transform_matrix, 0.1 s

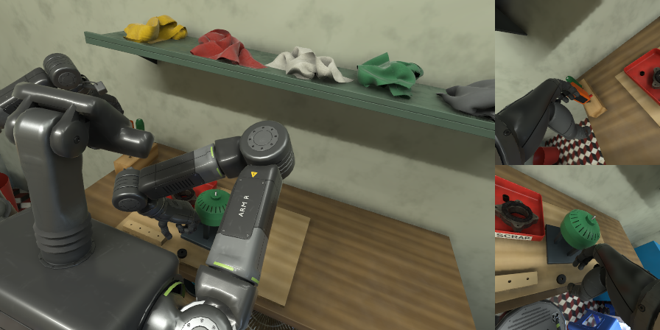R 327 10 109, 0 -1 -100, 81 -59 1, 37, tips 15 21 124, 24 72 125, 6 73 125, -10 40 66, -21 39 60. L 501 378 254, 0 0 -100, -100 0 0, 69, tips 15 -5 124, 21 -89 125, 5 -89 125, -12 -89 122, -27 -91 109. Base. Camera -126 -300 711, 79 24 -56, 36 -93 11
right matrix: 0.592 0.806 0.004 0.327 0.806 -0.592 -0.005 0.010 -0.002 0.006 -1.000 0.109; gripper: 0.037; thumb: 0.015 0.021 0.124; index: 0.024 0.072 0.125; middle: 0.006 0.073 0.125; ring: -0.010 0.040 0.066; little: -0.021 0.039 0.060
left matrix: 0.001 -1.000 -0.002 0.501 -1.000 -0.001 0.002 0.378 -0.003 0.002 -1.000 0.254; gripper: 0.069; thumb: 0.015 -0.005 0.124; index: 0.021 -0.089 0.125; middle: 0.005 -0.089 0.125; ring: -0.012 -0.089 0.122; little: -0.027 -0.091 0.109
base: 0.000 0.000 0.000

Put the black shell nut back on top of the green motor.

right matrix: 0.633 0.774 -0.003 0.328 0.774 -0.633 0.002 0.008 0.000 -0.004 -1.000 0.068
left matrix: 0.001 -1.000 -0.002 0.501 -1.000 -0.001 0.002 0.377 -0.002 0.002 -1.000 0.254; gripper: 0.070; thumb: 0.014 -0.004 0.124; ring: -0.012 -0.090 0.122; little: -0.028 -0.091 0.109
